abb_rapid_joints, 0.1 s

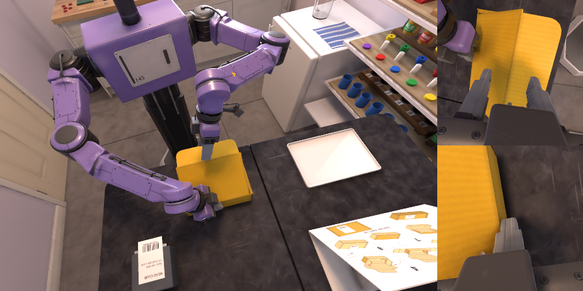R joints 83 14 86 56 -56 -73 -20, 639 -2 69, 9 41 -91, 97 -23 -1, 0. L joints 86 33 107 102 -58 -104 -5, 506 32 226, 14 -30 -95, -95 23 -21, 50. Torso joints 840. Base. Camera 819 -32 760, -49 17 -85, 44 89 -7
T_ROB_R: MoveAbsJ [82.9,14.2,86.2,56.0,-56.2,-72.5,-19.6], vmax, fine, tool0;
T_ROB_R: g_MoveTo 0.0;
T_ROB_L: MoveAbsJ [86.4,33.4,106.5,101.6,-58.4,-103.7,-4.8], vmax, fine, tool0;
T_ROB_L: g_MoveTo 49.8;
Set_torso [840.1];
Set_base [0.0,0.0,0.0];

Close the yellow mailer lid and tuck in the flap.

T_ROB_R: MoveAbsJ [83.0,14.3,86.1,56.3,-56.3,-72.4,-19.5], vmax, fine, tool0;
T_ROB_L: MoveAbsJ [85.4,33.5,106.2,102.2,-59.7,-102.8,-4.9], vmax, fine, tool0;
Set_base [0.1,0.0,0.0];
